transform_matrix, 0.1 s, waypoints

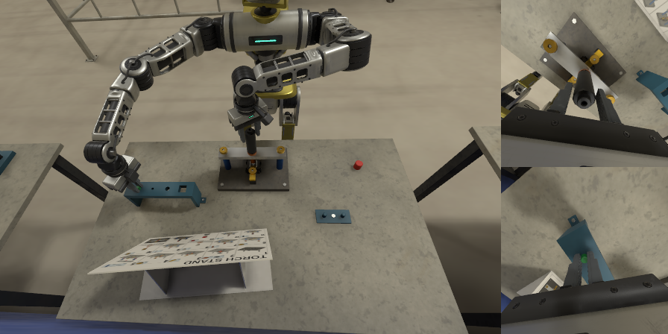R 558 -456 113, 0 0 -100, -96 26 0, 12. L 416 -52 221, 0 0 -100, 51 -86 0, 45. Base. Camera 915 9 800, -54 -8 -84, -4 100 -7
right matrix: -0.265 -0.964 0.000 0.558 -0.964 0.265 0.003 -0.456 -0.003 0.001 -1.000 0.113; gripper: 0.012
left matrix: 0.858 0.513 0.001 0.416 0.513 -0.858 0.002 -0.052 0.002 -0.002 -1.000 0.221; gripper: 0.045
base: 0.000 0.000 0.000

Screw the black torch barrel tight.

right matrix: -0.261 -0.965 0.002 0.559 -0.965 0.261 0.002 -0.455 -0.003 -0.001 -1.000 0.114; gripper: 0.000
left matrix: 0.546 0.838 0.000 0.416 0.838 -0.546 0.003 -0.052 0.002 -0.002 -1.000 0.221; gripper: 0.005
